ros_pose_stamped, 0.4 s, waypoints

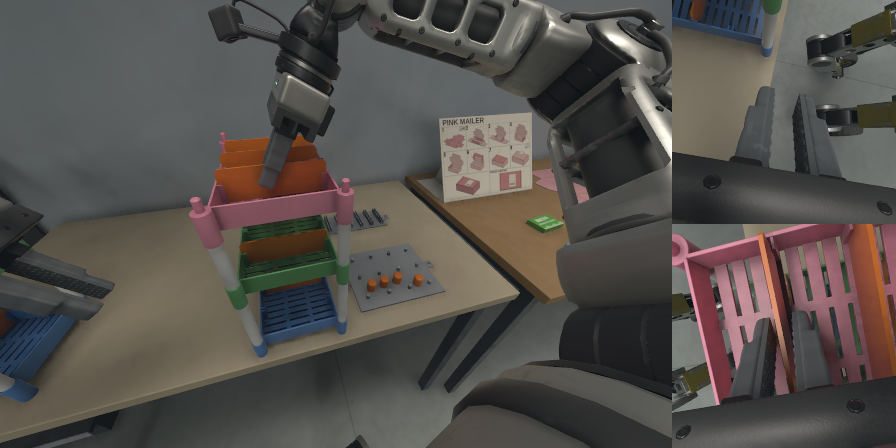R 405 -106 339, 11 45 -88, 97 -25 0, 14. L 368 110 265, -14 -56 -82, -97 25 -1, 16. Base. Head -30 37. Camera 115 -44 470, 69 -40 -61, -50 -86 0
right_pose: {position: {x: 0.4055, y: -0.1061, z: 0.3389}, orientation: {x: -0.767, y: -0.595, z: -0.189, w: 0.149}}
right_gripper: {position: 0.0140}
left_pose: {position: {x: 0.3676, y: 0.1099, z: 0.2655}, orientation: {x: 0.583, y: -0.755, z: 0.187, w: 0.235}}
left_gripper: {position: 0.0157}
base: {forward: 0.0000, left: 0.0000, turn_left: 0.000}
head: {pan: -0.527, tilt: 0.650}

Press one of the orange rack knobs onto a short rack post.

right_pose: {position: {x: 0.4042, y: -0.1127, z: 0.3821}, orientation: {x: -0.767, y: -0.593, z: -0.191, w: 0.149}}
